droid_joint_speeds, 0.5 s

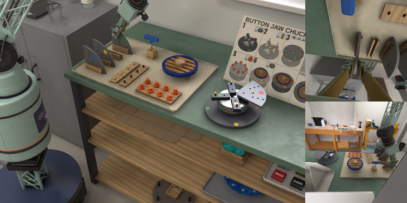R joints -27 33 116 35 56 -148, 459 406 107, -49 29 -82, -51 -86 0, 12. Torso joints 57. Base. Camera 778 -1314 1025, -7 78 -62, 100 6 -4

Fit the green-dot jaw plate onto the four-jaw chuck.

[0.00, -0.03, -0.01, -0.01, 0.03, 0.02, 1.00, 0.000, 0.000, 0.000, 0.000]
